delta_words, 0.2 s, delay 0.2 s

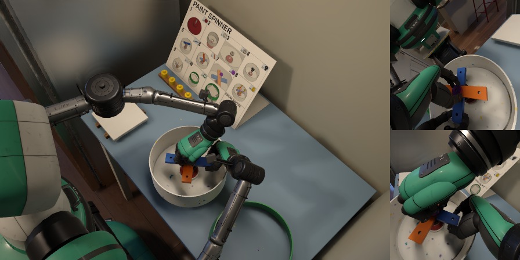R 50 979 499, -47 88 4, 8 -1 100, 14, tips 15 26 124, 15 65 125, 7 45 63, -10 43 56, -22 42 50. L -11 956 504, -1 100 1, 90 0 43, 20, tips 16 -28 124, 24 -62 125, 6 -64 125, -10 -43 56, -22 -42 51. Base. Camera 1096, 1 85 53, 100 -1 0

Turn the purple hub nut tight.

R down 3 tipaway 0 close 13t500520494i503481494m500500500r500499500l500500500 L up 1 near 1 tipaway 1 ccw 12 open 3t500501500i500499500m500499500r500500500l501501501
